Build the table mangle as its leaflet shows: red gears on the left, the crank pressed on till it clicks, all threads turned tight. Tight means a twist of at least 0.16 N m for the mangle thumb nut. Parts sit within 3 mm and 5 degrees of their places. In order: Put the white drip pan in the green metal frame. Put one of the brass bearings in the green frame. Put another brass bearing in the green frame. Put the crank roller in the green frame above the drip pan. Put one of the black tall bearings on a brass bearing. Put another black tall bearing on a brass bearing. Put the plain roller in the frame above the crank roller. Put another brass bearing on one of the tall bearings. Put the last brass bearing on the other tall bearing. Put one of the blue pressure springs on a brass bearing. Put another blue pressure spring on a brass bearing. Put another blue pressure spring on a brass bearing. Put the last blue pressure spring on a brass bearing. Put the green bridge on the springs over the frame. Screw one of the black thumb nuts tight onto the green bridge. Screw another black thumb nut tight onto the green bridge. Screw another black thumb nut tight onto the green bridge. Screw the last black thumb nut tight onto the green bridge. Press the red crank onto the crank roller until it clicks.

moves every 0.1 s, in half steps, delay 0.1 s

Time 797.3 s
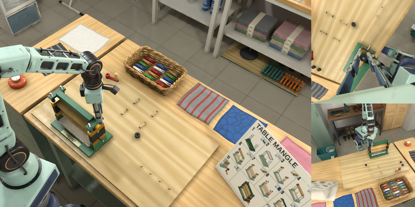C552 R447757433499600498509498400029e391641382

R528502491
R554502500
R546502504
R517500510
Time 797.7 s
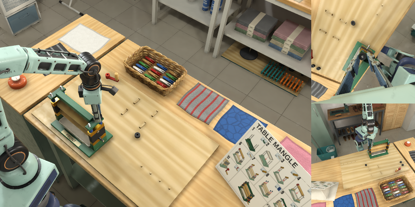C552 R452757433498600499509499400029e395642386

R474500508
R451500501500496500500
R473500495500478500500
R508500495500460500490
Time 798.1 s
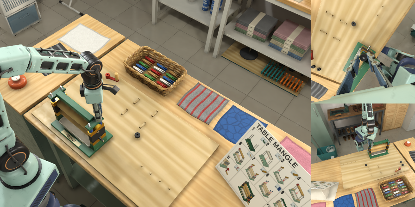C552 R449757433498600498510499400029e393641384

R520500498500470500500
hold
R504500498500498500500
hold
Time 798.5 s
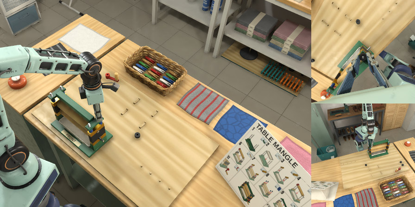C552 R450757433499600498529499404025e394642384

hold
R503500499501502498490
R503500499500516500500
R503500499500532500500
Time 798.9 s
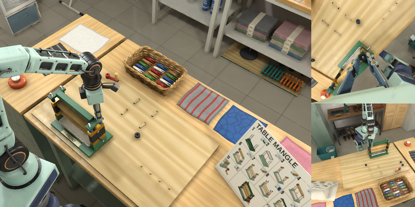C552 R450757433498600499527499404025e394642384

R503500499498538499500
R501500498499538497500
R501500498500542500500
R501500498500542500500
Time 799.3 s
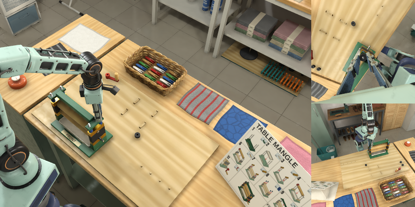C552 R450757433499600498506498400025e394642384

R501500498500528500500
hold
hold
R499500497500502500513
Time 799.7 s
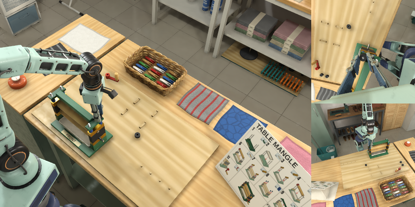C552 R450757433499600499487499401026e394642384

hold
hold
hold
hold
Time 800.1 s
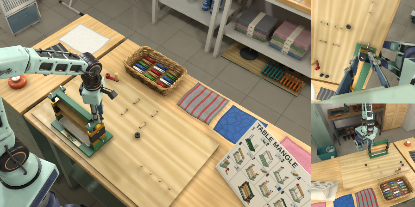C552 R450757433498600499486499401039e393642384

hold
R500482500
R502466501
R510466503500496500500
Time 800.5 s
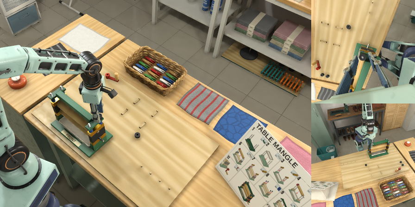C552 R450753433499600499486499401039e392641382

R522478506498490499504
R548498513498480499500
R571518517500472500500
R584540520500466500500
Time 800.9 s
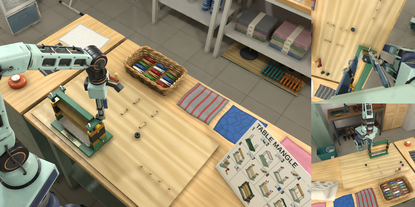C552 R457751435499600499497498400043e395642385

R587554522501464498500
R581568521501466498500e579530547
R573576518501470498500
R565586516502474497500
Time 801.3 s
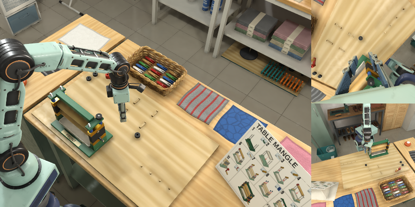C552 R475764439499600499522499403043e411647397

R552592515502478497500
R538594511501484498500
R528588508501488498500
R517576506
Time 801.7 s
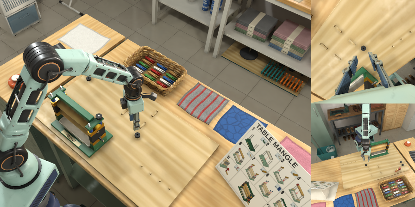C552 R486784442499600499537499407043e427657406

R509562505501496498500
R503546502501498498500
R500528500
R498512499
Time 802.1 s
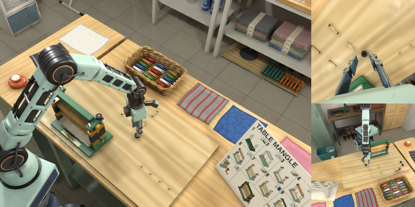C552 R488797443500600499539500408043e435664410

hold
hold
hold
R500512496
R501524494499500502500
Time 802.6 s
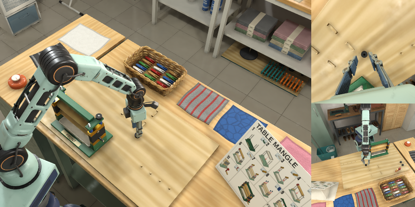C552 R487798442500600500539500408043e435664410

R501530494
R500528496
R498524496
R500516500
